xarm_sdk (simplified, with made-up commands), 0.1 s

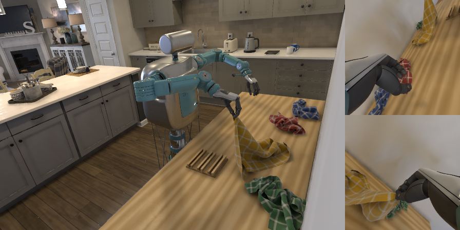R 535 -239 1149, 29 -1 -96, 96 0 29, 0, tips 16 40 125, 22 51 126, 5 48 125. L 441 355 1027, 16 -11 -98, -81 56 -19, 28, tips 15 -25 124, 21 -68 125, 4 -68 125. Base. Camera 866 -1141 1616, -56 71 -43, 81 57 -11
right.set_servo_cartesian([535.4, -239.5, 1148.9, 163.2, 0.3, 89.8])
right.set_gripper_position(0)
right.move_thumb(15.5, 39.8, 125.4)
right.move_index(22.1, 50.5, 125.8)
right.move_middle(4.8, 48.1, 125.0)
left.set_servo_cartesian([440.6, 354.7, 1027.2, -168.9, 0.2, -124.4])
left.set_gripper_position(246)
left.move_thumb(15.3, -25.2, 124.0)
left.move_index(21.4, -67.9, 125.2)
left.move_middle(3.7, -68.1, 125.4)
base.move(0.0, 0.0, 0.0)

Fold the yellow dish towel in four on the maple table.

right.set_servo_cartesian([535.7, -237.2, 1153.0, 162.8, 0.1, 89.8])
right.move_thumb(17.3, 61.7, 116.9)
right.move_index(19.7, 37.1, 120.2)
right.move_middle(5.0, 42.2, 121.8)
left.move_thumb(15.5, -25.3, 124.0)
left.move_middle(3.7, -68.0, 125.5)
